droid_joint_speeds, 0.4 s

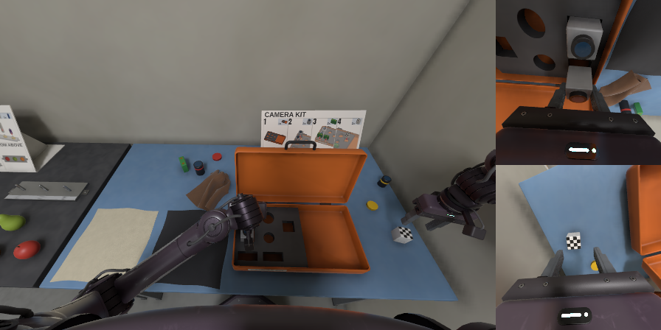R joints 104 93 -112 96 -82 -2 108, 360 -530 123, 0 0 -100, 26 97 0, 58. L joints 15 19 -53 117 -13 -92 67, 430 -1 90, 50 -1 -86, 3 100 0, 44. Torso joints 804. Base. Head 0 49. Camera 132 -3 662, 66 0 -75, 0 -100 0

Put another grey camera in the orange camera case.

[0.00, 0.00, 0.00, 0.00, 0.00, 0.00, 0.00, 0.47, 0.02, 0.01, -0.04, -0.04, 0.02, 0.02, 0.04, 0.69, 0.000, 0.000, 0.000, 0.000, 0.00, 0.00]
